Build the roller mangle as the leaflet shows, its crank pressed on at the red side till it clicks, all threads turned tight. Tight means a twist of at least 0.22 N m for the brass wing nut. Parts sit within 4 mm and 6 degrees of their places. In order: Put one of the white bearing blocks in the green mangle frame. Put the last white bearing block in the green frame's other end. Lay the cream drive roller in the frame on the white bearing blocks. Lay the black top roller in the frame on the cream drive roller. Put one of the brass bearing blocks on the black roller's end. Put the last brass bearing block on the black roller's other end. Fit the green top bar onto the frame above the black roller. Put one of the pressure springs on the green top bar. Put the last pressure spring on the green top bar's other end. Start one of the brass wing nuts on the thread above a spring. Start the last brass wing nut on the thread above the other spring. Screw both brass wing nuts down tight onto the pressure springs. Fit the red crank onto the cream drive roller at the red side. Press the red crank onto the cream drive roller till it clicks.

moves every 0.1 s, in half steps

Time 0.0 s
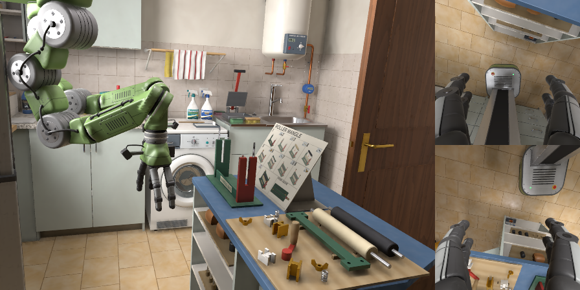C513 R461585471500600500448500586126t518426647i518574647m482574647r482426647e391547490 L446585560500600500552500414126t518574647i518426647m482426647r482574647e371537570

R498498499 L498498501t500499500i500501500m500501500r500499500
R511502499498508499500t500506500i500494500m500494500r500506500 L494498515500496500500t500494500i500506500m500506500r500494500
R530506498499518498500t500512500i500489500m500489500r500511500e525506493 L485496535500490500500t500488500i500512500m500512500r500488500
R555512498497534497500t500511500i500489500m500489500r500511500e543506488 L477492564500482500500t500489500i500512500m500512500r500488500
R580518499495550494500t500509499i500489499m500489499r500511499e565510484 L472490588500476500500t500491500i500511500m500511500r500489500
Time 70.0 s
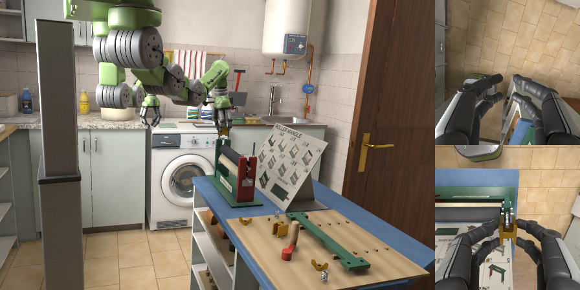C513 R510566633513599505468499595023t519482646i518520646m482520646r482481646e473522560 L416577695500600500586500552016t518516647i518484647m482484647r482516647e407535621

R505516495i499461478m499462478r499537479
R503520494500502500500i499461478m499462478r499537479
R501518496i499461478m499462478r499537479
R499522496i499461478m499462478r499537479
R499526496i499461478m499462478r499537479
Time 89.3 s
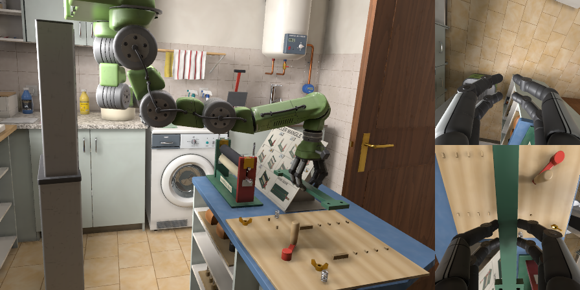C513 R576586516501600499405501470025t518481645i518521645m482521645r482480645e500532501 L416577695500600500586500552016t518516647i518484647m482484647r482516647e407535621

R458452588
R460452588
R459452590
R458452590
R458452588
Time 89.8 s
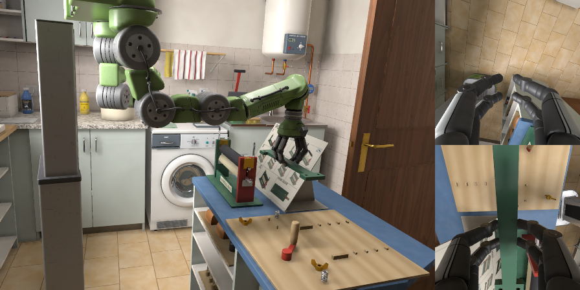C513 R565574541501600499405500470025t518481645i518521645m482521645r482481645e495528511 L416577695500600500586500552016t518516647i518484647m482484647r482516647e407535621

R458452586
R458452586
R454454585502502500500
R450458585
R445462582
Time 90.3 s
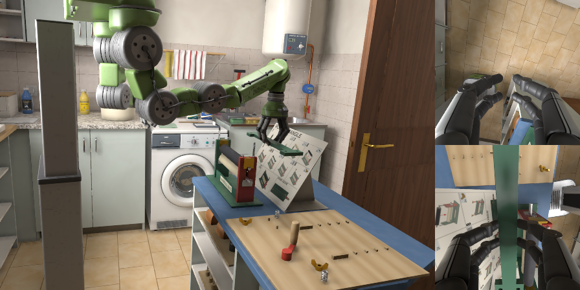C513 R553562566501600499404500471025t518481645i518521645m482521645r482480645e491521523 L416577695500600500586500552016t518516647i518484647m482484647r482516647e407535621

R439466579e480472541
R432472575
R428474574
R427480568
R428484562
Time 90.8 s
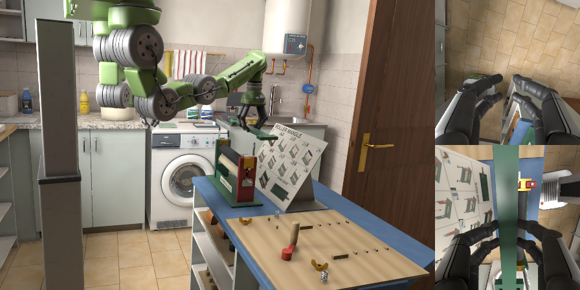C513 R534555587501600499404501471025t518481645i518521645m482521645r482480645e484516533 L416577695500600500586500552016t518516647i518484647m482484647r482516647e407535621

R434490551
R447494537
R464506522
R480518511
R489520502
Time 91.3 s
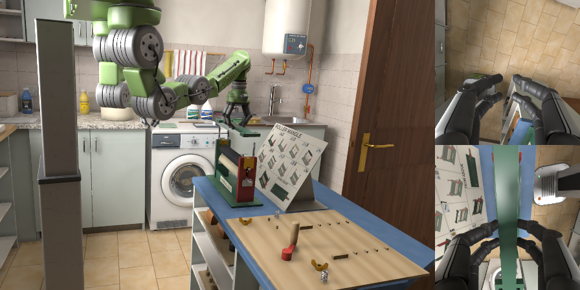C513 R522557598500600500404500471025t518481645i518521645m482521645r482480645e479518538 L416577695500600500586500552016t518516647i518484647m482484647r482516647e407535621

R496516497
R499508496
hold
Re500474500
Re500474500
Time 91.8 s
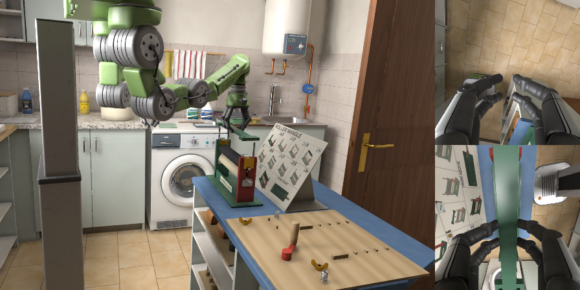C513 R522560598500600500404500471025t518481645i518521645m482521645r482480645e478520538 L416577695500600500586500552016t518516647i518484647m482484647r482516647e407535621

Rt500538476
hold
hold
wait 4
R501504494500500502500
R501512494
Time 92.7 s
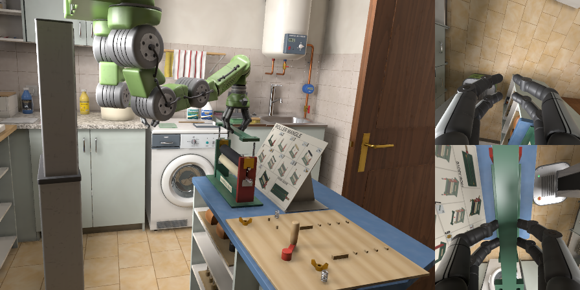C513 R522561597499600499404499471025t518481645i518521645m482521645r482481645e479520538 L416577695500600500586500552016t518516647i518484647m482484647r482516647e407535621

R501514496
R499514496
R499518496
R498524498
R496530497
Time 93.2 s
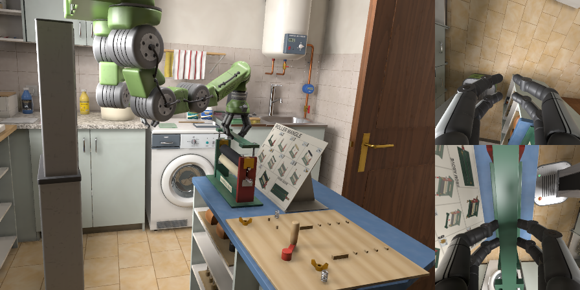C513 R522567598499600499404499471025t518481645i518521645m482521645r482481645e479524537 L416577695500600500586500552016t518516647i518484647m482484647r482516647e407535621

R499532496
R499530496
R499524496
R498520498
R498518498t501530484i500456473m500456473r500542474
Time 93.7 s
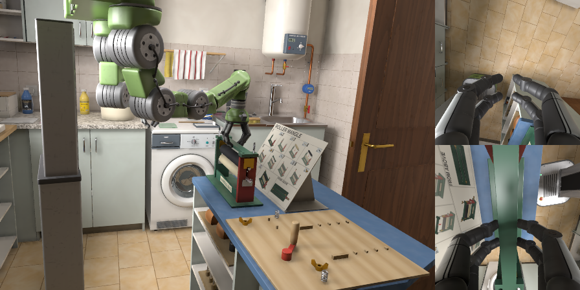C513 R522576598499600499404499471025t518481645i518521645m482521645r482480645e478530537 L416577695500600500586500552016t518516647i518484647m482484647r482516647e407535621

R499508496t500511496i500483494m500483494r500517494
Rt500499500i500500501m500500501r500500501
Ri500501500m500501500r500499500
Rt500499500i500501500m500501500r500499500
Rt500499499i500501499m500501499r500499499
Rt500495500i500504500m500504500r500495500
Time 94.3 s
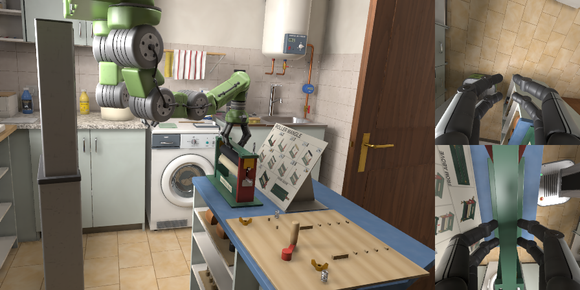C513 R522576597499600499404499471031t518477645i518524646m482524646r482477646e478530537 L416577695500600500586500552016t518516647i518484647m482484647r482516647e407535621

R498500498t500493500i500506500m500506500r500493500
Rt500495501r500494501
Rt500497501i500503501m500503501
hold
hold
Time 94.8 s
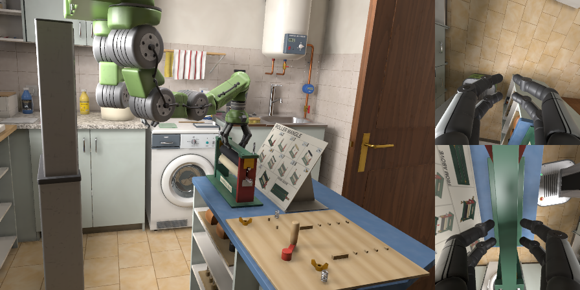C513 R522577598499600499404499471043t518471646i518530647m482530647r482471646e478530537 L416577695500600500586500552016t518516647i518484647m482484647r482516647e407535621

R499476496
R499456496t500502500i500497500m500497500r500503500
R506450489500498500500t500504500i500495500m500495500r500505500
R518456479500496500500t500504500i500495500m500495500
R537464464500490500500t500504500i500495500m500495500r500505500
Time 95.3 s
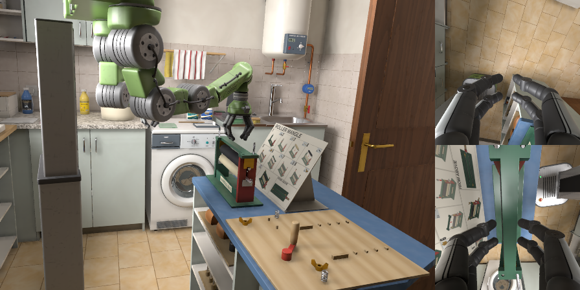C513 R525566595499600500405499468035t518474646i518525647m482525647r482475646e479525536 L416577695500600500586500552016t518516647i518484647m482484647r482516647e407535621

R556472447500484500500t500504500i500495500m500495500r500504500
R572476429500480498500t500501500i500498500m500498500r500501500
R580476419500476498500t500511496i500483494m500483494r500517494
R579480410500474498500t500501500i500499500m500499500r500501500
R574486406498474498500t500509498i500487496m500487496r500513496
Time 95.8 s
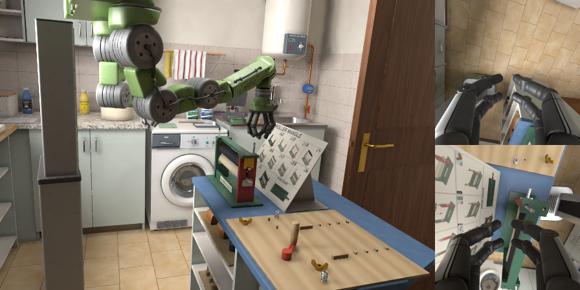C513 R546560574501600500414500449018t518482645i518515645m482515645r482485644e487519527 L416577695500600500586500552016t518516647i518484647m482484647r482516647e407535621

R563496399498474498500t500496503i500507503m500507503r500493503
R554504394498474498500t500497502
R544516388498474498500
R535522386499474496500
R522530386499474496500
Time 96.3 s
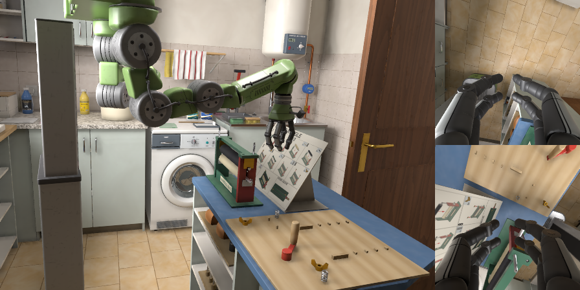C513 R559564545503600500429502429026t518479647i518520647m482520647r482479647e490520513 L416577695500600500586500552016t518516647i518484647m482484647r482516647e407535621

R514538387498474498500
R510540386498476500500
R508542386498476500500
R508542386498476498500
R508542388498476498500
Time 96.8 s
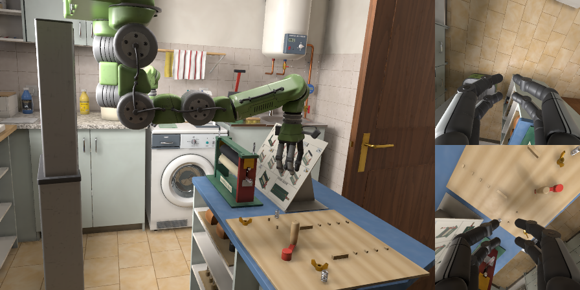C513 R562576514504600500448502414026t518479647i518521647m482521647r482479647e485527499 L416577695500600500586500552016t518516647i518484647m482484647r482516647e407535621

R506542387498476498500
R508542386498478498500
R508542386498478498500
R508542388496476497500
R508542388496476497500
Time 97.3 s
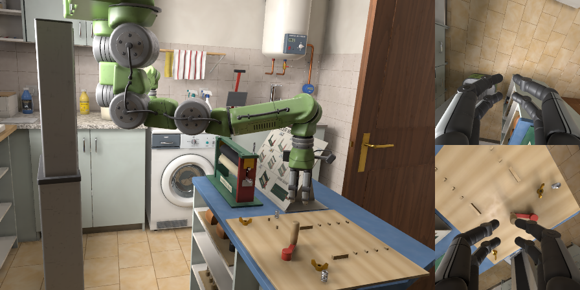C513 R565588483506600500469502405026t518479647i518521647m482521647r482479647e484532488 L416577695500600500586500552016t518516647i518484647m482484647r482516647e407535621

R506544387498476498500
R508542388498476498500
R508540388496476497500
R507538394496478497500
R507536404496480497500
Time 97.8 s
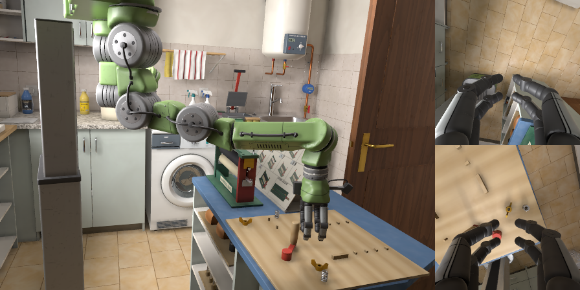C513 R567599453507600500491501400026t518479647i518521647m482521647r482479647e488534476 L416577695500600500586500552016t518516647i518484647m482484647r482516647e407535621

R506530422498484498500
R502524441498488498500
R500524464498492498500
R501522484498496498500
R499512496
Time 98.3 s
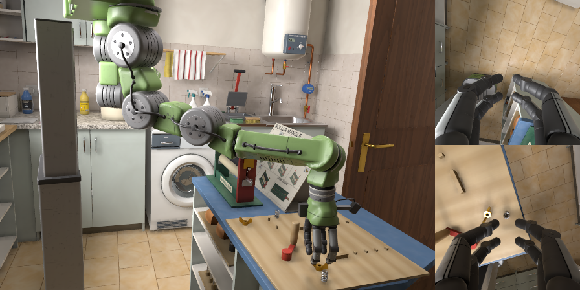C513 R568606441508600500500500400026t518479647i518521647m482521647r482479647e492534470 L416577695500600500586500552016t518516647i518484647m482484647r482516647e407535621

hold
hold
hold
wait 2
R500500500
hold
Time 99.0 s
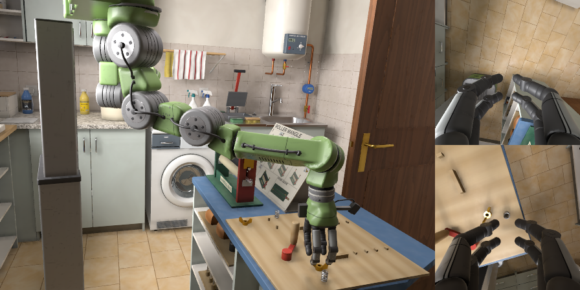C513 R568607441509600500499500400026t518479647i518521647m482521647r482479647e491535470 L416577695500600500586500552016t518516647i518484647m482484647r482516647e407535621

hold
hold
R498494500 L498494500
R498482500e502478500 L498482498e500484500
R498466500e502462500 L498466498e500468500
R498456500e502456500 L498458500e500458500
